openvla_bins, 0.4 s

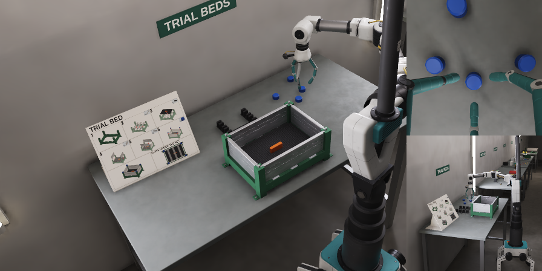R 496 -263 2201, 14 74 65, 45 -64 63, 60, tips 0 -36 199, 32 18 200, -31 18 200. Base. Camera 1368, -14 -74 -66

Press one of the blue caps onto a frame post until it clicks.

131 140 138 128 128 128 25 128 143 124 110 118 122 146 117 122 128 128 128
